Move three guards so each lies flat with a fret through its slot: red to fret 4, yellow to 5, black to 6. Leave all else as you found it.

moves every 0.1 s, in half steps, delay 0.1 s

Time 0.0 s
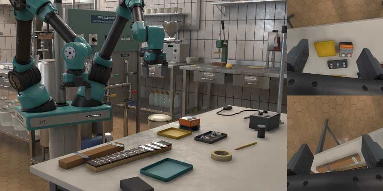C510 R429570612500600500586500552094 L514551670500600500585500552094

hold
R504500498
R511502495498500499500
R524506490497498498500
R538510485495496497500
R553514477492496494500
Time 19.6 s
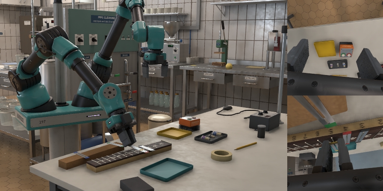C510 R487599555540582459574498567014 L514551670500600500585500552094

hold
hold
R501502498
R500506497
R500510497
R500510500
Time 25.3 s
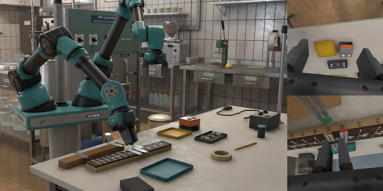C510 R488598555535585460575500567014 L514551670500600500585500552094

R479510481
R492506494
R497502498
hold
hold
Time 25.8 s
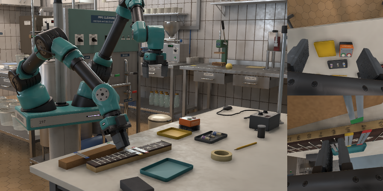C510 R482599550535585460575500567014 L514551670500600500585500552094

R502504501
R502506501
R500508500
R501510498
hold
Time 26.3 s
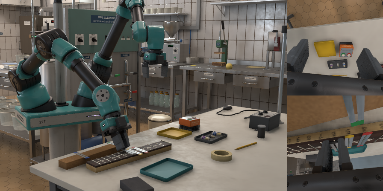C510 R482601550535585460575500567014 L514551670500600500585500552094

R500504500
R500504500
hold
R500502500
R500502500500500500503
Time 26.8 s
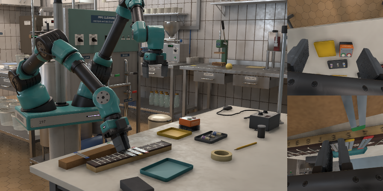C510 R482602550535585460575500567014 L514551670500600500585500552094

hold
hold
hold
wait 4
R500490500
R500478500
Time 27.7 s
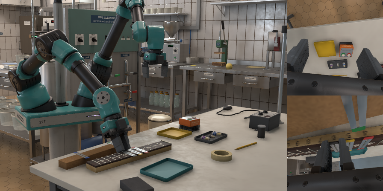C510 R482603550535585460575500567017 L514551670500600500585500552094

R500466500
R499460502
R489458512
R477460525500500500540
R460468543500500500540
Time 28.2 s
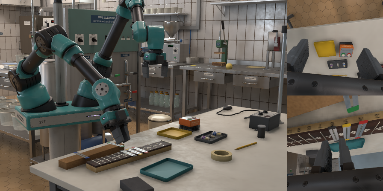C510 R481594551535585460575500567017 L514551670500600500585500552094

R447476558500500500540
R442480564501500498540
R445482564503500500540
R453486552502500501540
R469492537502498501537
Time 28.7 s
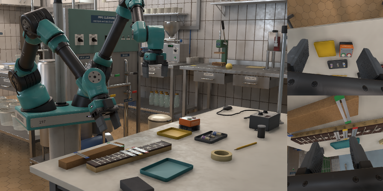C510 R468586566535584460575500566057 L514551670500600500585500552094

R484498518
R494500505501500498500
hold
hold
hold
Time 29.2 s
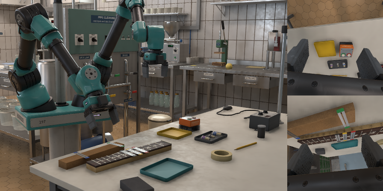C510 R464585570536585460575500567094 L514551670500600500585500552094

hold
hold
hold
hold
hold
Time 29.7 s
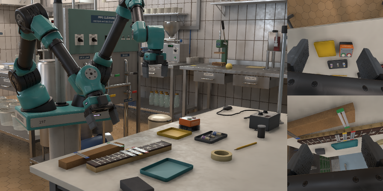C510 R464585570536585460575500567094 L514551670500600500585500552094

hold
hold
hold
hold
hold
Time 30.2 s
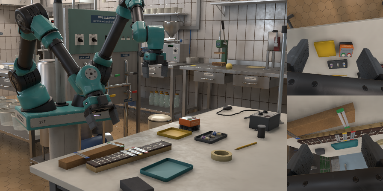C510 R464585570536585460575500567094 L514551670500600500585500552094

done
